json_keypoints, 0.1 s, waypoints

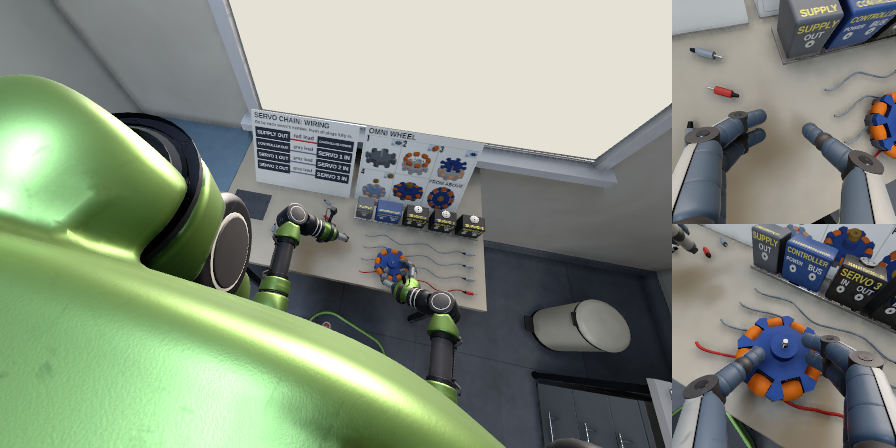R 415 -11 61, 63 50 -59, 73 -64 24, 41, tips 0 -30 145, 12 27 146, -12 30 146. L 423 231 77, 50 -12 -86, -7 -99 10, 38, tips 0 28 145, 12 -27 146, -12 -27 146. Base. Camera 86 33 939, 38 23 -90, 52 -85 0
{"right": {"points": [339.5, -71.9, 131.6, 393.3, 8.2, 54.0, 437.7, -31.0, 68.3], "thumb": [0.0, -29.7, 145.3], "index": [11.5, 26.8, 145.9], "middle": [-11.5, 30.1, 146.3]}, "left": {"points": [363.5, 245.5, 180.5, 421.0, 202.6, 80.0, 424.8, 260.3, 74.4], "thumb": [0.0, 28.3, 145.2], "index": [11.5, -26.9, 146.2], "middle": [-11.5, -27.0, 146.3]}, "base": [0.0, 0.0, 0.000]}

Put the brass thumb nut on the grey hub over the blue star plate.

{"right": {"points": [291.0, -115.3, 135.5, 344.8, -35.3, 57.6, 389.7, -75.1, 72.3], "thumb": [0.0, -29.3, 145.2], "index": [11.5, 28.0, 146.1], "middle": [-11.5, 29.4, 146.2]}, "left": {"points": [358.8, 335.3, 193.3, 398.3, 310.4, 79.0, 371.9, 362.0, 73.4], "thumb": [0.0, 28.4, 145.1], "index": [11.5, -27.0, 146.1]}, "base": [0.4, 0.2, 0.000]}
